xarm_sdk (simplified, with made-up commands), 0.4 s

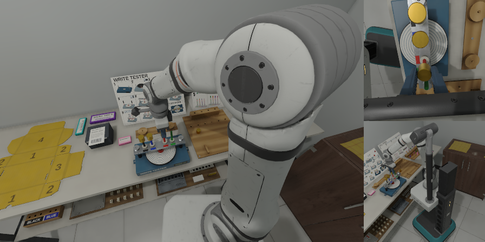R 392 232 1046, 0 -1 -100, 96 26 0, 25. Base. Camera 3 150 1544, 68 0 -74, 0 -100 0
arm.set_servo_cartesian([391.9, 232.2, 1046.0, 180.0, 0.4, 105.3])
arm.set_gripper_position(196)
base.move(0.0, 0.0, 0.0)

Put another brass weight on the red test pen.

arm.set_servo_cartesian([391.3, 231.5, 1045.6, 180.0, 0.4, 105.3])
arm.set_gripper_position(328)
base.move(-0.2, 0.0, 0.0)
